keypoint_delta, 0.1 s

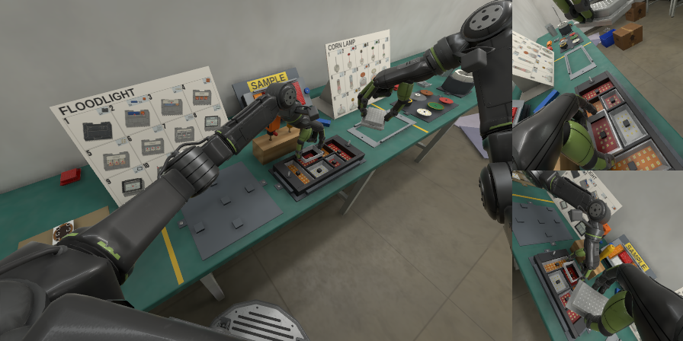R 317 286 459, 0 100 0, -87 0 49, 41, tips 15 19 125, 24 73 125, 6 76 126, -10 43 56, -22 42 51. L 178 441 480, 9 97 -23, -85 -4 -52, 51, tips 14 -2 125, 15 -90 126, 6 -45 63, -10 -43 56, -22 -42 50. Base. Head 12 48. Camera 507, 0 75 67, 100 0 0

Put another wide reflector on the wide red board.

R500500500487500507513500493t501512499i500495499m500492498r500499500l501500500 L500500500512501508486500492t500489501i500511500m500500501r500500500l501501501 B500500500
